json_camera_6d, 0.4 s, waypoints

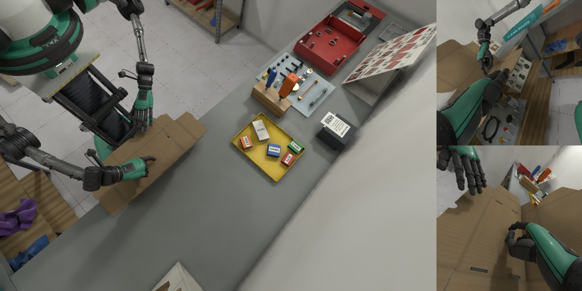R -317 102 847, 1 33 94, 83 -53 17, 0, tips 33 78 95, 29 110 121, 5 41 64, -9 38 59, -22 38 54. L -354 -133 967, -8 62 78, 3 -78 63, 29, tips 55 -104 74, 27 -143 97, 4 -153 102, -18 -145 97, -40 -123 85. Base. Camera 1673, 6 -38 -92
{"right": {"position": [-0.317, 0.102, 0.847], "rotation": [-0.552, -0.785, 0.280, 0.834, -0.526, 0.170], "gripper": 0.000, "thumb": [0.033, 0.078, 0.095], "index": [0.029, 0.110, 0.121], "middle": [0.005, 0.041, 0.064], "ring": [-0.009, 0.038, 0.059], "little": [-0.022, 0.038, 0.054]}, "left": {"position": [-0.354, -0.133, 0.967], "rotation": [-0.996, -0.077, -0.047, 0.031, -0.779, 0.626], "gripper": 0.029, "thumb": [0.055, -0.104, 0.074], "index": [0.027, -0.143, 0.097], "middle": [0.004, -0.153, 0.102], "ring": [-0.018, -0.145, 0.097], "little": [-0.040, -0.123, 0.085]}, "base": [0.000, 0.000, 0.000]}

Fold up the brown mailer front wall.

{"right": {"position": [-0.317, 0.109, 0.865], "rotation": [-0.546, -0.786, 0.289, 0.837, -0.523, 0.158], "gripper": 0.000, "thumb": [0.033, 0.077, 0.095], "index": [0.029, 0.110, 0.121], "middle": [0.005, 0.041, 0.064], "ring": [-0.009, 0.038, 0.059], "little": [-0.022, 0.038, 0.054]}, "left": {"position": [-0.412, -0.137, 1.007], "rotation": [-0.997, -0.040, -0.059, -0.012, -0.719, 0.695], "gripper": 0.029, "thumb": [0.055, -0.104, 0.074], "index": [0.027, -0.143, 0.097], "middle": [0.004, -0.153, 0.102], "ring": [-0.018, -0.145, 0.098], "little": [-0.040, -0.123, 0.085]}, "base": [0.000, 0.000, 0.000]}
